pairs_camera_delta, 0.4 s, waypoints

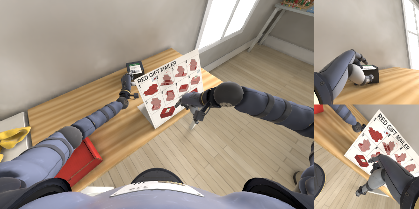R 130 40 538, 5 61 79, -67 -57 48, 72, tips 16 -12 123, 15 106 124, 7 43 74, -10 40 66, -21 39 60. L -140 -190 799, 44 -45 78, 34 88 33, 24, tips 15 -20 124, 16 -74 126, 7 -43 75, -10 -40 66, -21 -39 60. Base. Head 0 55. Camera 1431, 0 -57 -82

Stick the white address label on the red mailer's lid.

R: position x=+0 y=+0 z=+0 grip=-1 thumb thumb_x=+0 thumb_y=+0 thumb_z=+0 index index_x=+0 index_y=-1 index_z=+1 middle middle_x=-1 middle_y=+1 middle_z=+0 ring ring_x=+0 ring_y=+0 ring_z=+0 little little_x=+0 little_y=+0 little_z=+0 | L: position x=+2 y=+0 z=+6 rotation rx=-0.4 ry=-0.1 rz=-0.1 grip=+1 thumb thumb_x=+0 thumb_y=+0 thumb_z=+0 index index_x=+0 index_y=+0 index_z=+0 middle middle_x=+0 middle_y=+0 middle_z=+0 ring ring_x=+0 ring_y=+0 ring_z=+1 little little_x=+0 little_y=+0 little_z=+0 | head pan=-0.1 tilt=+0.0
